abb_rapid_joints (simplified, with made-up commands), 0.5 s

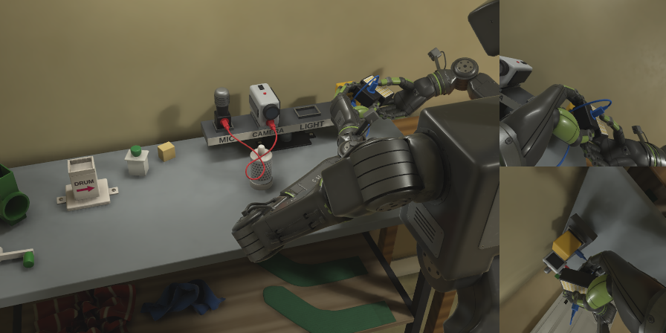R joints 40 24 -26 76 100 -72 103, 557 -45 164, 0 95 31, 19 31 -93, 39, tips 16 22 124, 21 74 125, 4 77 125, -12 78 122, -27 80 109. L joints 32 32 -61 111 -48 -42 159, 530 2 175, 55 -83 -8, -81 -50 -30, 47, tips 14 -15 124, 24 -76 125, 7 -77 125, -10 -42 56, -22 -42 51. Torso joints 393. Base. Camera -594 619 926, 76 -22 -61, -28 -96 0
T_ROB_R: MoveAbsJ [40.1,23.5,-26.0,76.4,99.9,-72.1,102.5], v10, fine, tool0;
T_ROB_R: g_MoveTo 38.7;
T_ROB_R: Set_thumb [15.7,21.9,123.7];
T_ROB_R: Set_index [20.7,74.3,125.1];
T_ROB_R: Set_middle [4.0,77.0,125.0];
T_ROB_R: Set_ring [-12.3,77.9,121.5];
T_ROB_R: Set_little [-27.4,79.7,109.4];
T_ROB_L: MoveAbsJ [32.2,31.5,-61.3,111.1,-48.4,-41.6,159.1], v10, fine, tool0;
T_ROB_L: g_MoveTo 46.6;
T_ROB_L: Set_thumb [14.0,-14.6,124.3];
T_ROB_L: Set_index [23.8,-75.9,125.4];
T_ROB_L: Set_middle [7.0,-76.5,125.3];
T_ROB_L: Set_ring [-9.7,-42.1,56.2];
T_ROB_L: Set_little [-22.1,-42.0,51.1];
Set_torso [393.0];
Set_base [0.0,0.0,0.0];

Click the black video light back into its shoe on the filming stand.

T_ROB_R: MoveAbsJ [40.0,23.5,-26.0,76.5,99.9,-72.0,102.5], v10, fine, tool0;
T_ROB_R: g_MoveTo 36.1;
T_ROB_R: Set_thumb [15.2,21.3,123.8];
T_ROB_R: Set_index [20.7,73.3,125.1];
T_ROB_R: Set_middle [4.0,72.0,125.0];
T_ROB_R: Set_ring [-12.3,72.9,121.6];
T_ROB_R: Set_little [-27.4,75.7,109.4];
T_ROB_L: MoveAbsJ [32.2,31.5,-61.2,111.1,-48.5,-41.6,159.2], v10, fine, tool0;
T_ROB_L: g_MoveTo 31.8;
T_ROB_L: Set_thumb [17.4,-46.5,116.4];
T_ROB_L: Set_index [22.7,-60.4,122.3];
T_ROB_L: Set_middle [6.3,-60.6,121.0];
T_ROB_L: Set_ring [-9.8,-42.2,56.0];
T_ROB_L: Set_little [-21.6,-41.2,50.8];
Set_base [0.1,0.0,0.0];
